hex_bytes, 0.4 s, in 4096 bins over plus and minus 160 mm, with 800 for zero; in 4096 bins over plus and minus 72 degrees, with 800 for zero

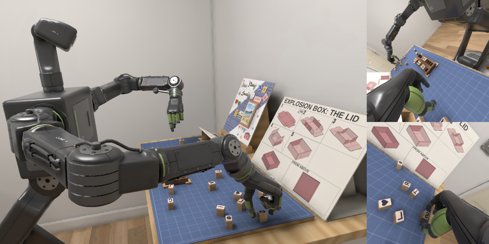R 183 416 588, 0 100 0, 99 0 15, 21, tips 15 22 124, 16 72 125, 6 44 74, -10 40 66, -22 39 60. L -71 330 1164, 0 100 0, 10 0 100, 22, tips 15 -21 124, 15 -73 126, 7 -44 74, -10 -41 66, -21 -39 59. Base. Camera 456, -2 26 97, 100 7 0

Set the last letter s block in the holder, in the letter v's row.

8077FE8038058007FEE0180084E8007F678B800800800800800800800800800800802804801800800800C50800800800800800800800800800800800800800800800800800800
